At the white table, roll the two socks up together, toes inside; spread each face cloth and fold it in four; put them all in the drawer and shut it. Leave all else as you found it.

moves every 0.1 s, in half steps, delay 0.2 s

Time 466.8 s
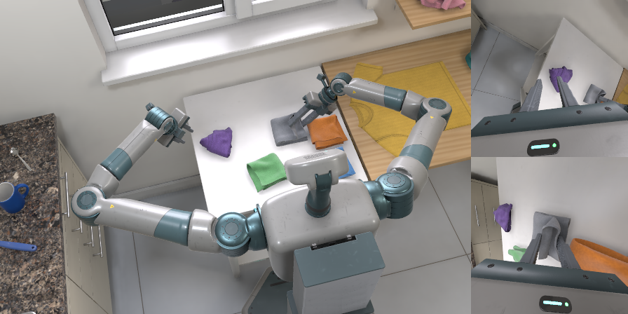C558 R523932550437576488575564514042e638875514 L422896521516591539564460566040e365840424

R504496499
R506492499
R506490499
R506490499
R504490499
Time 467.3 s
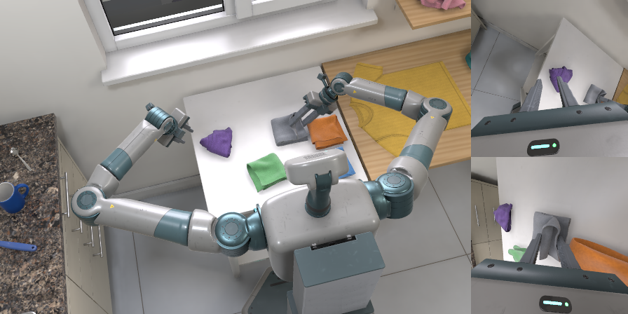C558 R523931550437577488575564514042e639875514 L422896521516591539564460566040e365840424

R504492499
hold
hold
hold
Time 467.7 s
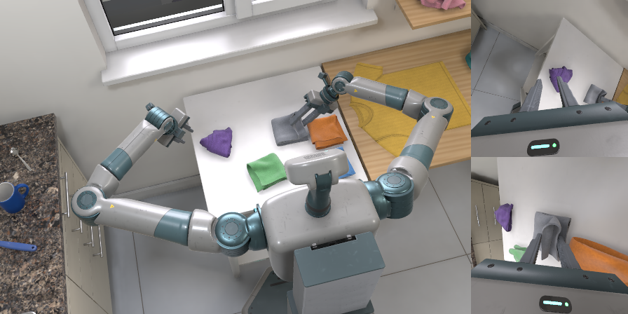C558 R524930550437577488575564514042e639874514 L422896521516591539564460566040e365840424

R504494501
R508490502500500498500
R518480504501500494500
R524470503502500490500
R532458503503500486500
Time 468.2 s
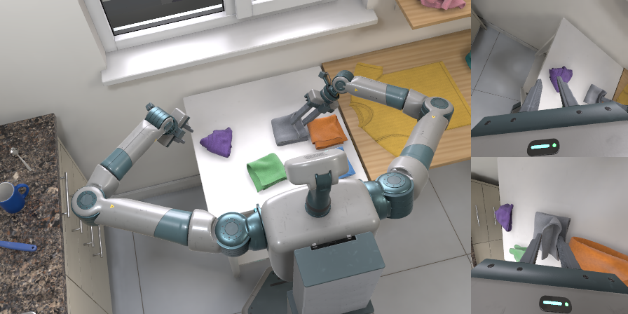C558 R525929551437577488576564514042e640874514 L422896521516591539564460566040e365840424

R536446502504498482500
R539438499505498479500
R538434496506496475500
R532440493505496477500e490442516
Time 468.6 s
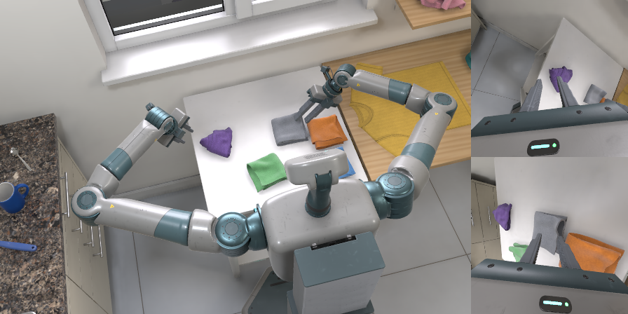C558 R530922552443582490580558515042e641869514 L422896521516591539564460566040e365840424

R525448491504496480500e491446514
R517462489503496486500e489462512 Le500494502
R510474490500498490500
hold
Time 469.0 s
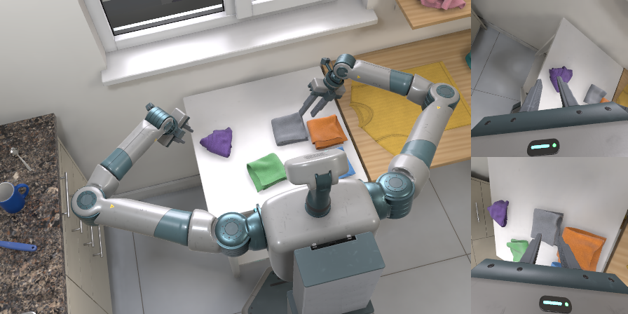C558 R535913551454588491586547518042e641859516 L422896521516591539564460566040e365840424

R505492497
hold
hold
hold
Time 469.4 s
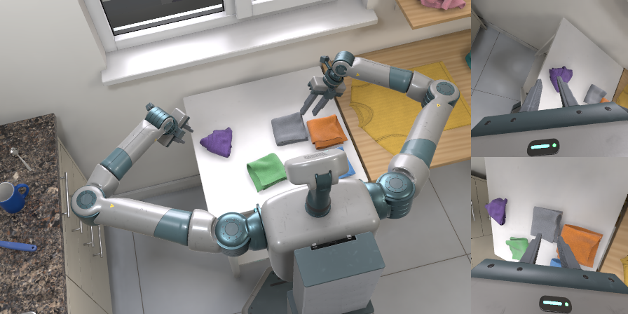C558 R536911550457590491588544519042e640856517 L422896521516591539564460566040e365840424

hold
B493500500
B481500500
B467500500
R502492490 B455500500
B445500500
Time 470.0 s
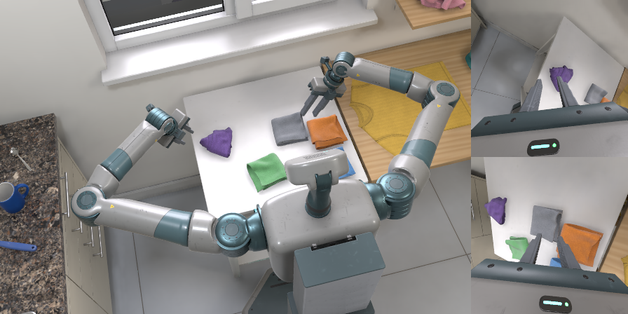C558 R536912548457590490588544518042e641856514 L422897519517591538564461566040e365839421

B438500500
B435500500
B434500500
B436500500
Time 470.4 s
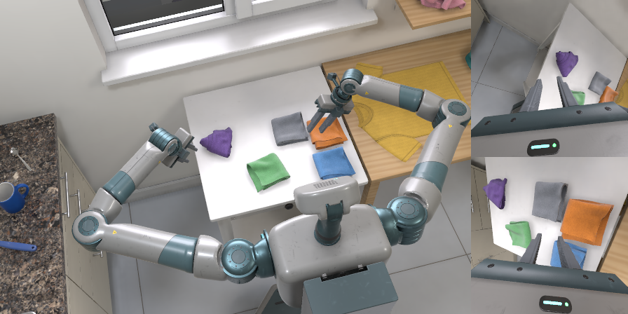C558 R541911526457590491588544519042e645856493 L427896497516591539564460566040e370839400

B441500500
B450500500
B460500500
B473500500
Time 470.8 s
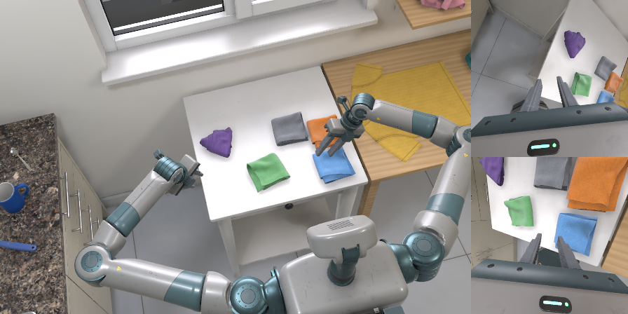C558 R547911500457590491588544519042e651856468 L433896471516591539564460566040e376840374

B487500500
hold
hold
hold
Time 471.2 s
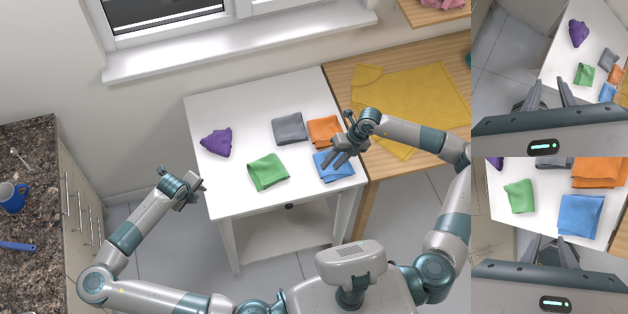C558 R549911488457590491588544519042e653856456 L436896459516591539564460566040e378840363

hold
hold
hold
hold
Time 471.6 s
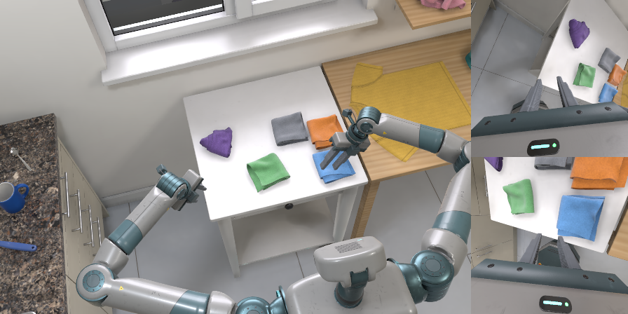C558 R549911489457590490588544518042e653856456 L435896460516591538564461566040e378840363

R501500494502500498518
R501500486505500497500
R500500471512500492500
R499504461517502487500
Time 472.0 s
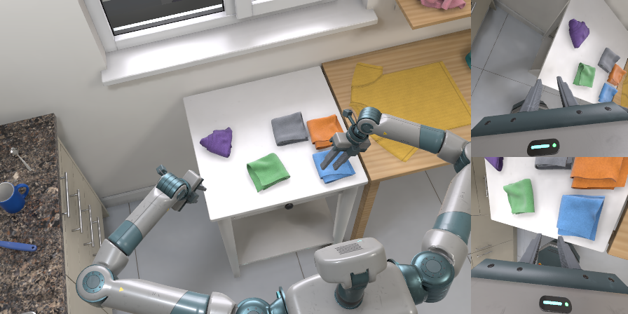C558 R549911489457590491588544519047e653856456 L435896460516591539564460566040e378840363

R496510446524502483500
R494518435530502478500
R492526428534502475500
R489530430537502473500
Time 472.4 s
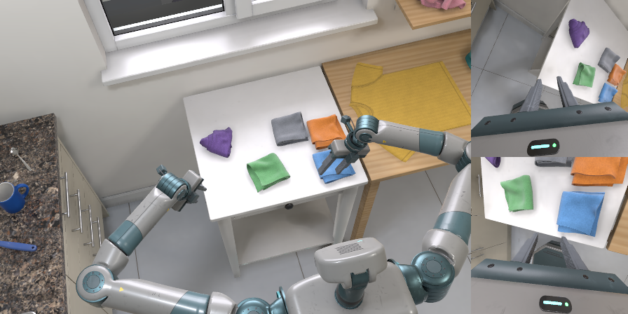C558 R549912484463593499591537521060e654854456 L436896460516591539564460566040e378839363

R484532435538502478500
R479536440539502482500
R474542445540500488500
R469548448542500495500
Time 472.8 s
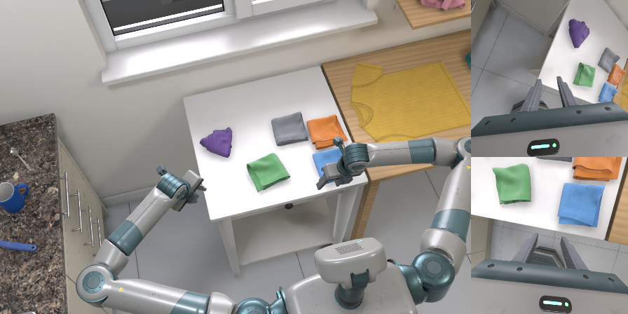C558 R547917473476595518595519526060e648853459 L435896460516591539564460566040e378839363

R464556449543498501500e417570520
R462564450544498504500e409588514
R457572453544498504500e400604508
R457576455544498504500e391610500
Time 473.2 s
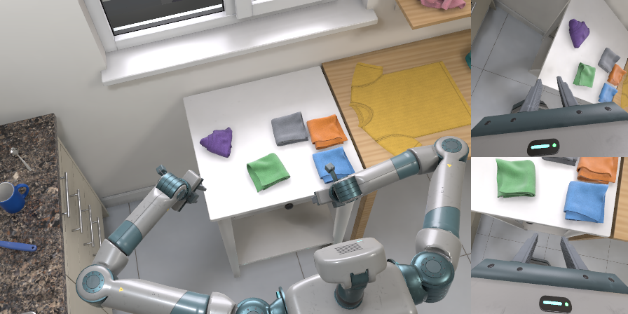C558 R542925464481590539596508529060e635861464 L435896460516591538564460566040e378840363

R457572462540498505500e392586498
R464562467534498506500e388540503
R472546477524500503500e394490515
R483530486516500502500e405460520
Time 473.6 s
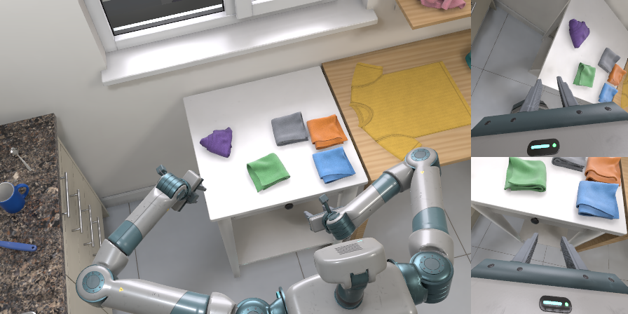C558 R535937457479578559595502531060e618877465 L435896460516591538564460566040e378840363

R493516494e435456516
hold
hold
hold
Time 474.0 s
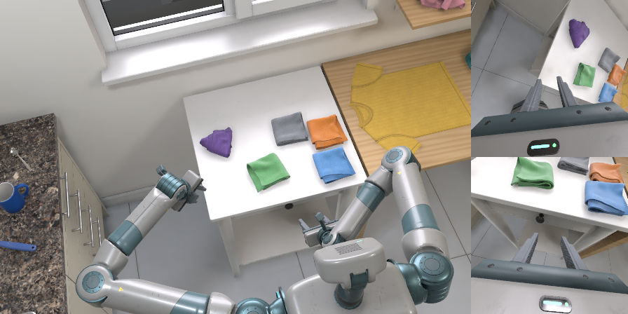C558 R531943454477570568595500531060e602874467 L435896460516591539564460566040e378839363

hold
hold
R496498501
R491500504
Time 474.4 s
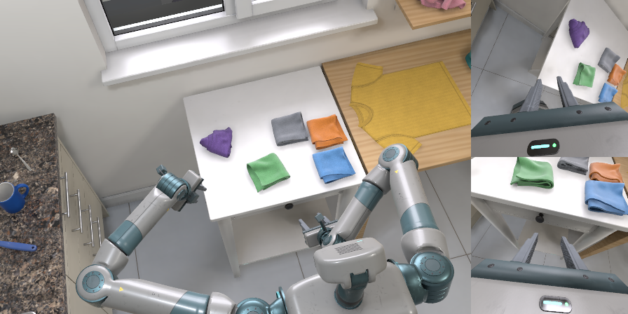C558 R531944454478570568595500531060e601873468 L435896460516591539564460566040e378839363

R481500510500502500500
R470504516500504500500
R458508523500506500500
R448512531500508500500
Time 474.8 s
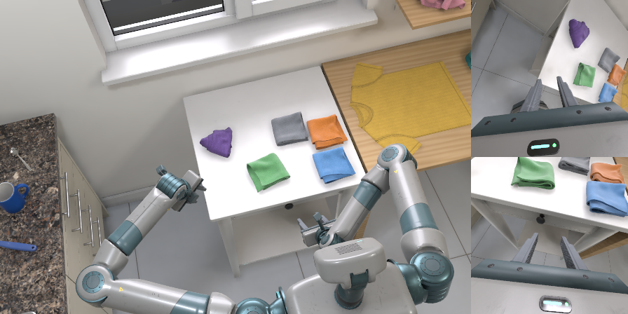C558 R529944456478570568595500531060e600873468 L435896460516591539564460566040e378839363

R446518539498508500500e464500498
R447522543498508502500e466502496
R456528548498510502500e474506496
R464534551498510502500e480510496
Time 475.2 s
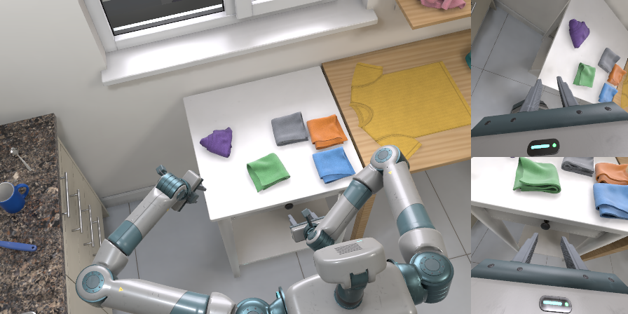C558 R521946461482570569596499526060e595874467 L435896460516591539564460566040e378839363

R471540555
R479542555
R487542546
R494538538
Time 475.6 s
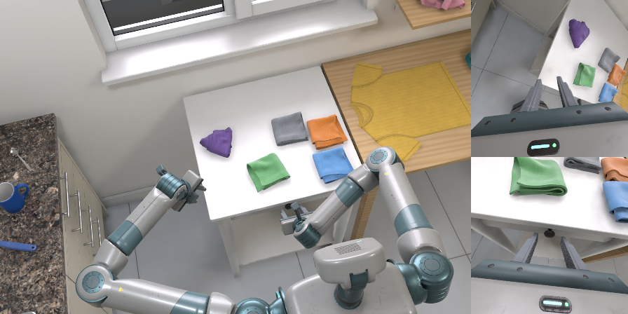C558 R514952470485571569598500521060e591875467 L435896460516591539564460566040e378840363

R498528526
R500518516502500500500
R500508508
hold
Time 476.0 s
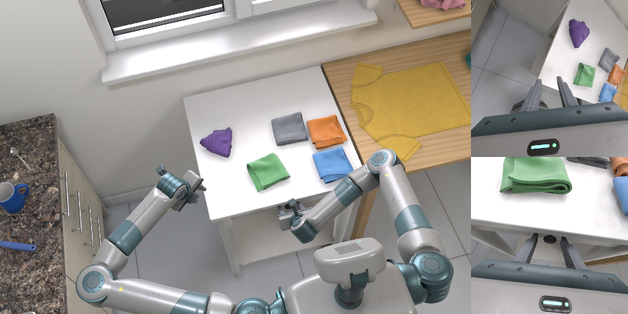C558 R513959476485571569598500521060e592877466 L435896460516591539564460566040e378840363

hold
R502498498
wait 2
R502498498500500500460
R502498498500500500460
R502498498500500500460
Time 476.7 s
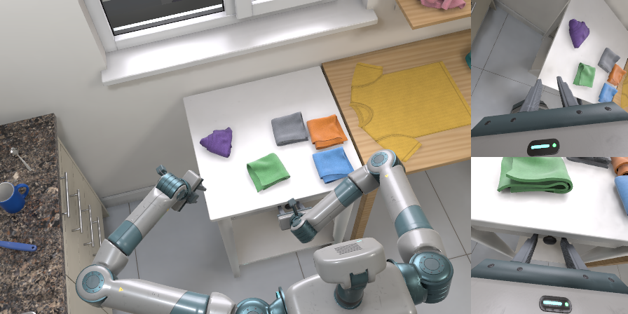C558 R513959477485571569598500521060e592878466 L435896460516591539564460566040e378840363

R500498498500500500490
R500498498500500500490
R500498498500500500490
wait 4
R501498494
R503498488
R505498477498500500500e494500499
R508498463e492502498
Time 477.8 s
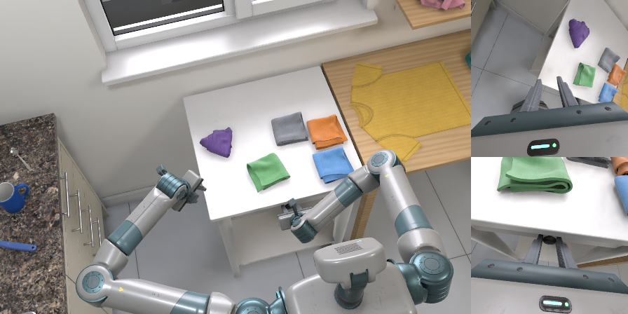C558 R513959477485571569598500521034e592878466 L435896460516591539564460566040e378840363

R512498447496500499500e491508496 L503496497
R515498432494500499500e489516493
R517498424490500498500e493516494
R518498422488500497500e491516494
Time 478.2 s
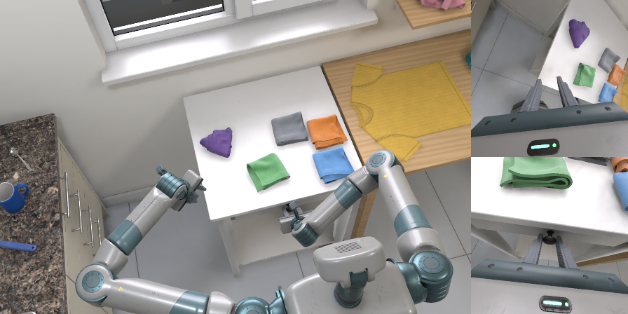C558 R514959472485571569598500521034e591878466 L435896460517591538564460566040e378839363

R517498424486500497500e493512496
R517498424484500496500e493514494
R517498424482500496500e493512494
R517498424482500496500e493512494
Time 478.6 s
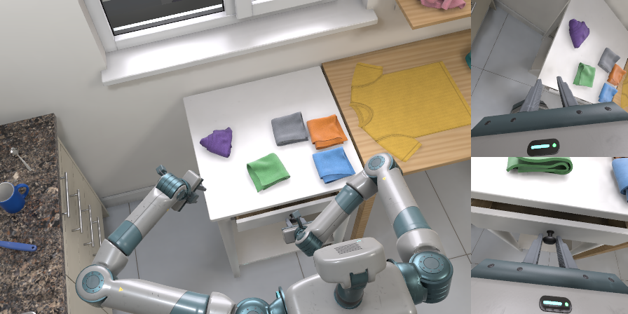C558 R517960460486575565598500521034e590881465 L435896460517591539564460566040e378839363

R517498424483500494500
R518498422483500494500
R518498422483500494500e478502497
R518498422481500494500e469486501
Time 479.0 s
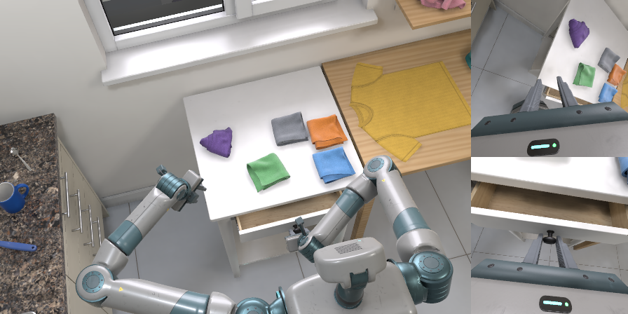C558 R519960449487580558598501522034e590884464 L435896460516591539564460566040e378839363

R518498422481500494500e467486501
R517498424483500494500e474500496
R515498432485500495500e481510494
R513498441487500495500e487512493
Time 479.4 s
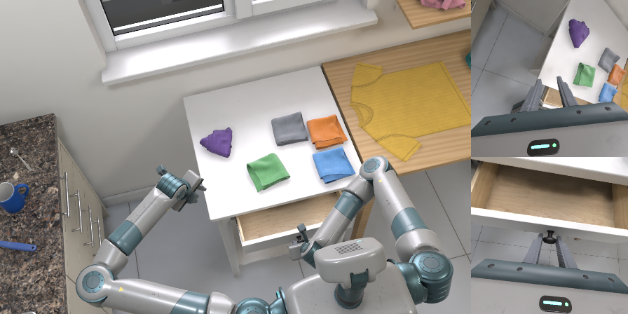C558 R522960437488586550598501522034e586883464 L435896460516591539564460566040e378839363

R510498457489500495500
R507498469
R504498480
hold
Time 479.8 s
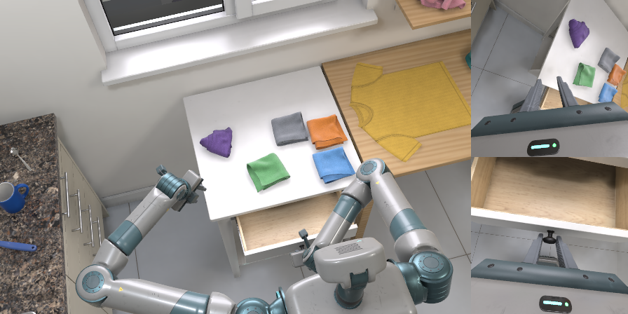C558 R524960429490589544598500522034e584885463 L435896460516591539564460566040e378839363

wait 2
R502498492496500499500
R503498488
R504498480494500499500
R506498473492500498500
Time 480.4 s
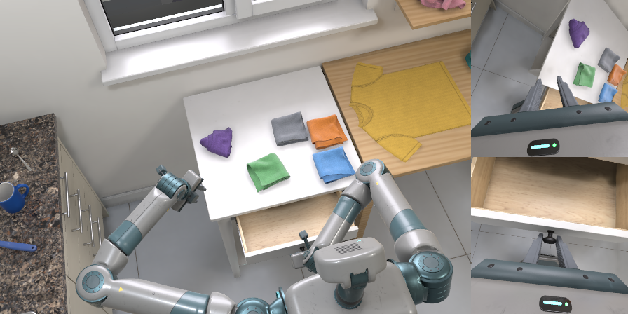C558 R524960427490589544598500522034e584886462 L435896460516591539564460566040e378839363

R508498463488500497500
R510498455486500497500
R511498449484500496500e497510495
R512498447484500496500e495510495
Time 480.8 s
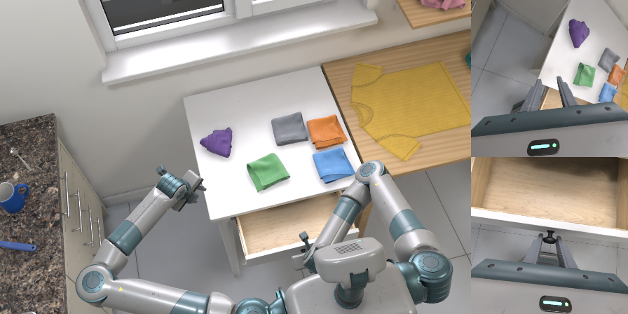C558 R525960425491591541598500522034e583887462 L435896460517591539564460566040e378839363

R512498447484500496500e495510495
R512498447484500496500e495512493
R512498447484500496500
R512498447484500496500
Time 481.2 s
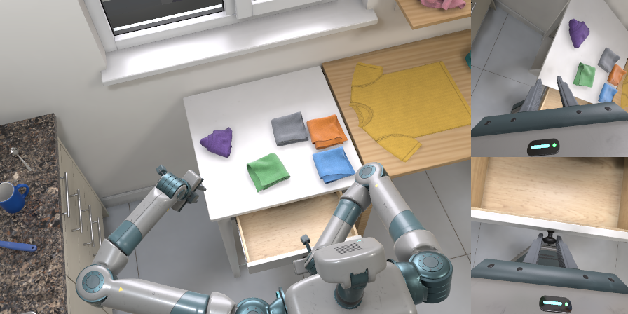C558 R526960417492594534598500522034e583889461 L435896460516591539564460566040e378839363

R512498447482500496500
R512498447482500496500
R512498447482500496500
R512498447484500496500
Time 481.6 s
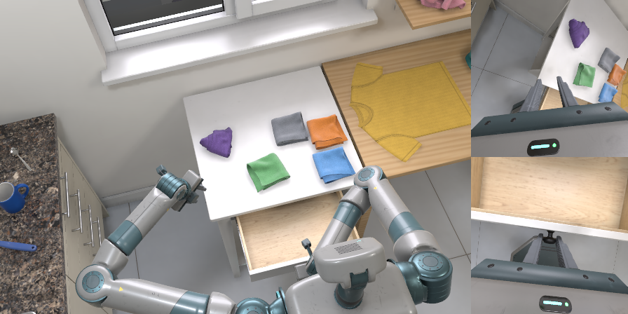C558 R528960410494596527598500522034e582892459 L435896460516591539564460566040e378839363

R512498447484500496500e495514493
R512498447484500496500e495514493
R511498453484500496500e497510495
R509498461486500497500
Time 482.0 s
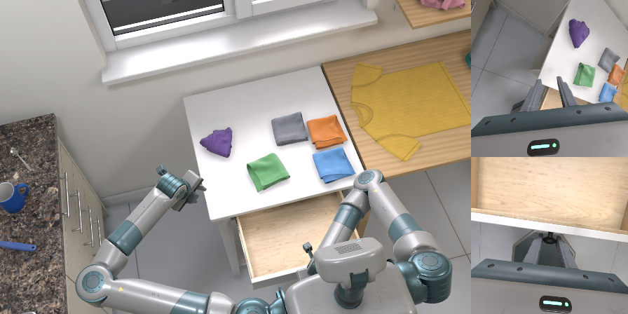C558 R530960402496598519598500522034e582895458 L435896460516591539564460566040e378839363

R507498471
R505498479492500498500
R504498484
hold
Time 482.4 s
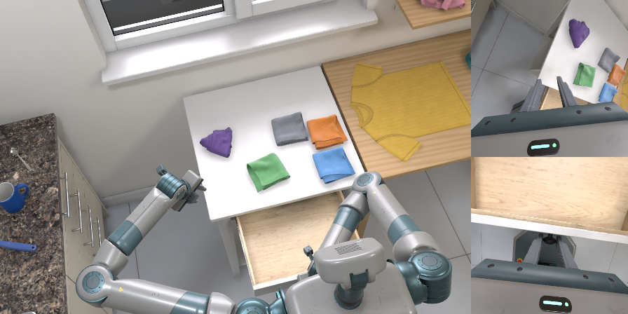C558 R531960396497599513598500522034e581897457 L435896460516591539564460566040e378840363

hold
hold
R501498494498500500512
hold
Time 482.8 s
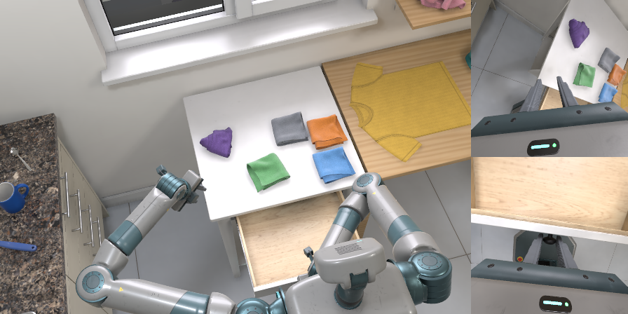C558 R531960395498599511598500522034e581897456 L435896460516591539564460566040e378840363

hold
hold
hold
hold
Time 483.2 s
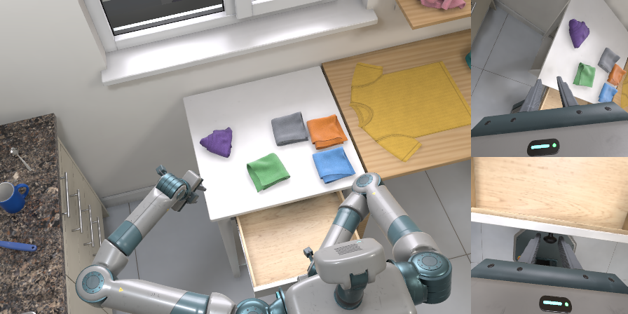C558 R531960394498599511598500522046e581897456 L435896460517591539564460566040e378840363

hold
R501490496498500500500
R501478494496500499500
R502456492490500498500
R504436493486500497500
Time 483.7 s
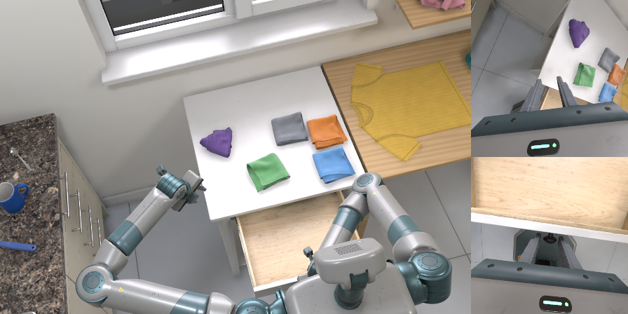C558 R531959394498599510598500522046e581897456 L435896460516591539564460566040e378840363

R502408498479500495500e515438534
R502390511475500494500e526420541
R501390541479502495500e547404547
R504406575488502497500
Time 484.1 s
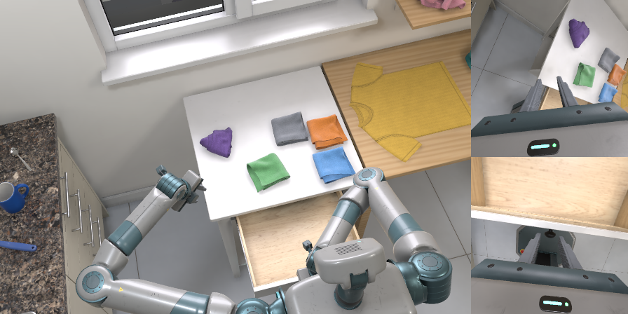C558 R531949394500600501598500522046e581893459 L435896460517591539564460566040e378840363

R509430605498500500500
R515448622
R518458629504500501500
R519462632
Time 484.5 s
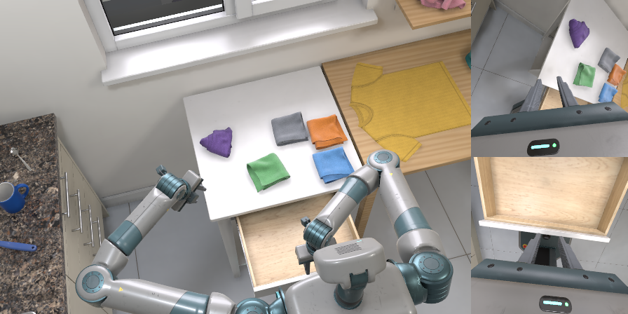C558 R532934406502600495598500522046e590878466 L435896460517591539564460566040e378839363

R521462632505500497500
R525462633506500493500
R530460632507500487500
R532460632507500485500e540438505
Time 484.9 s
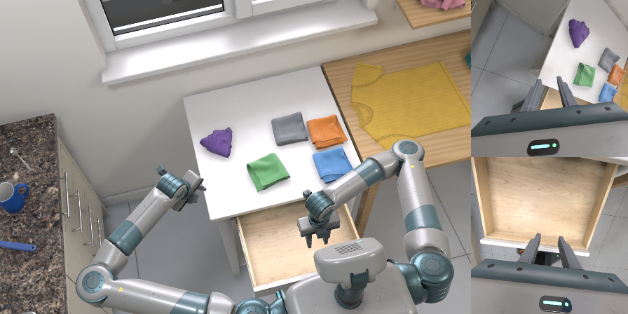C558 R535928427502600496598499522046e607868469 L435896460516591539564460566040e378839363

R532460632509500486500
R532464632509500486500
R527472633509500486500
R523480634507500485500e505444503
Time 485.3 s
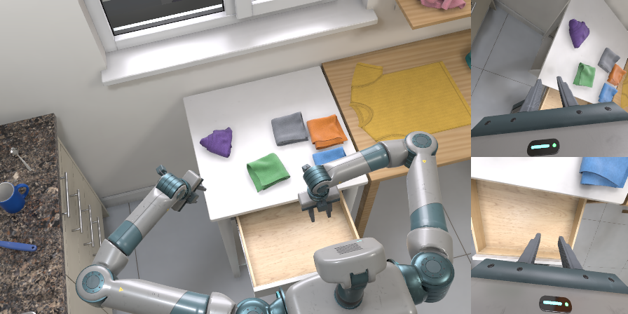C558 R540922449510600500597490521046e615859469 L435896460516591539564460566040e378839363

R518488637507500487500e491446504
R514494638505500487500e478452505
R508502637505500487500
R504506636505500487500
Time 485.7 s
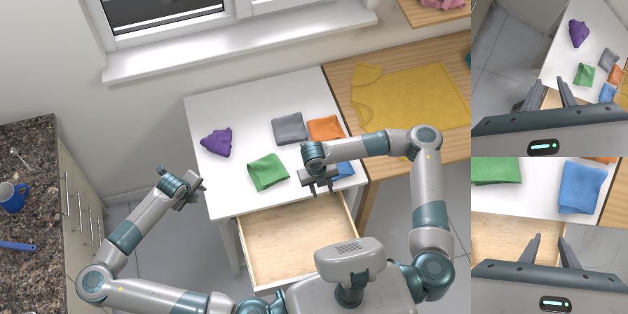C558 R543919471518598503596482521046e616850470 L435896460516591539564460566040e378839363

R499508621507498489500
R500510600506498491500
R499510569
R500508545505500497500
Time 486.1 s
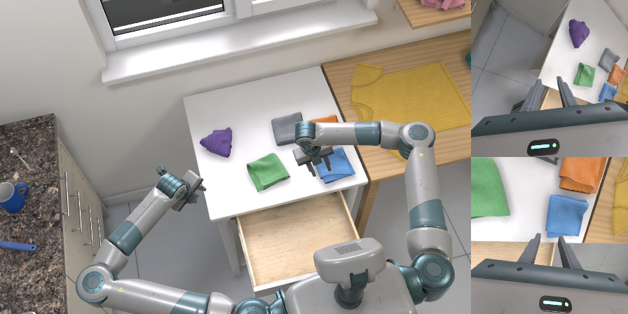C558 R544920492525597504595475521046e611847471 L435896460516591539564460566040e378840363

R499504522
R500502510
hold
hold
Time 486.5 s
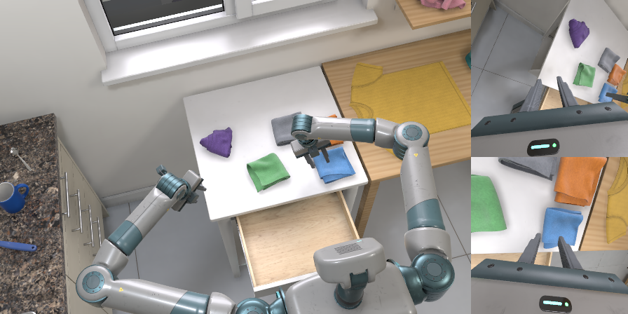C558 R543921500527596505594473521046e606847471 L435896460516591539564460566040e378840363

hold
R502504500500500500500
R503508503
R505520507
R508530512
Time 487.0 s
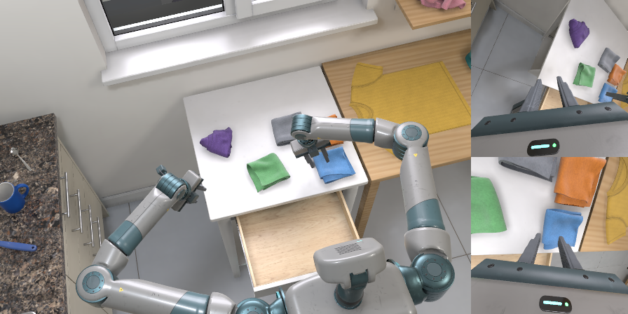C558 R543921501527596506594473521046e606847471 L435896460516591539564460566040e378840363

R509546512
R511558513
R510560509
R509552506
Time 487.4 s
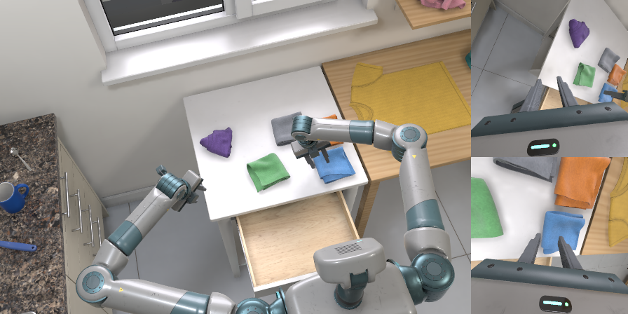C558 R544927503527596506594472520046e606850471 L435896460516591539564460566040e378840363

R508536502
R506524499
hold
hold
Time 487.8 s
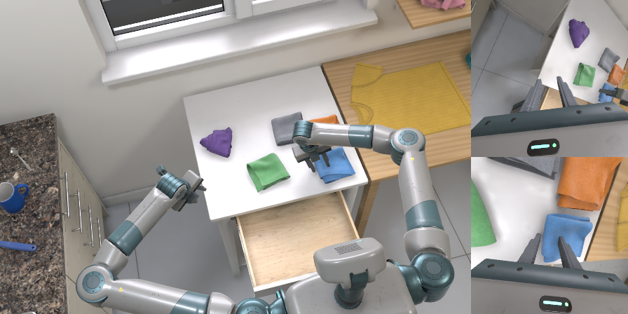C558 R545935504527596506594472521046e606855471 L435896460516591539564460566040e378840363

R502502498
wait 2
R502502498500500500494
hold
R502500498500500500494
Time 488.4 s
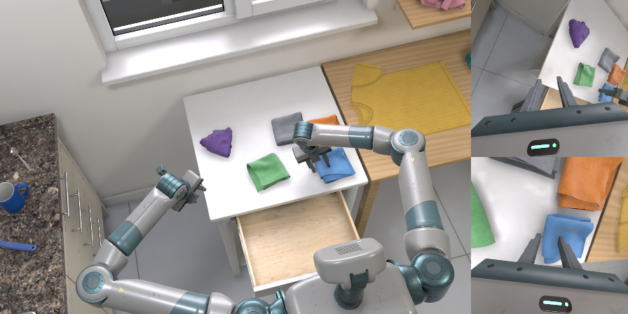C558 R545936504527596506594473521045e606856471 L435896460516591539564460566040e378840363

hold
R502500498500500500494
hold
R500500498500500500494
